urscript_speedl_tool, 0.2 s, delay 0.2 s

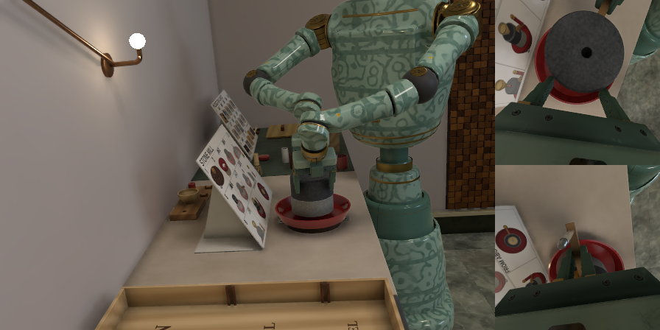R 156 479 1413, 2 99 14, 99 0 -17, 13. L 140 472 1251, 0 91 40, 100 -1 2, 85. Base. Camera 603, -3 30 95, 99 10 0

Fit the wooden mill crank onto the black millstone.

speedl(in_tool([-0.051, 0.002, -0.006, 0.00, 0.00, 0.00]), a=5) # right
rq_move(255) # right
speedl(in_tool([0.014, -0.001, 0.006, 0.00, 0.00, 0.00]), a=5) # left
rq_move(60) # left
set_base([0.001, 0.002, 0.00])
